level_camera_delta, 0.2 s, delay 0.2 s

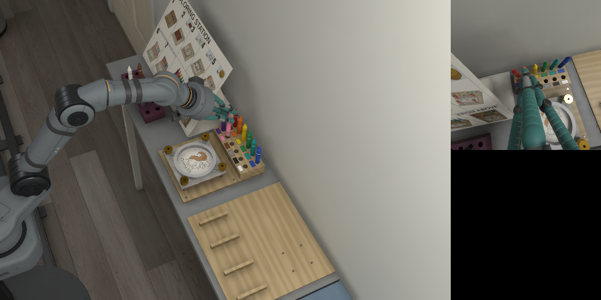R 66 1298 1082, 63 72 30, 70 -34 -63, 17. Base. Camera 2295, 3 81 59, 100 -4 0

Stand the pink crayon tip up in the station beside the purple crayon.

R499505500500500500494
